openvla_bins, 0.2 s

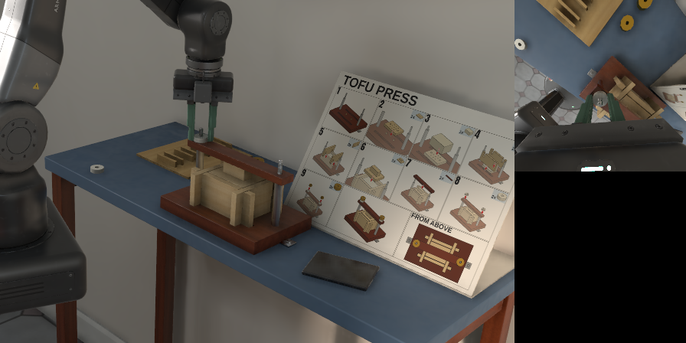R -108 -73 1587, -7 92 39, 100 5 6, 26. Camera 698, 7 -92 -39

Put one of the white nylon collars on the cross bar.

128 128 128 128 128 128 93
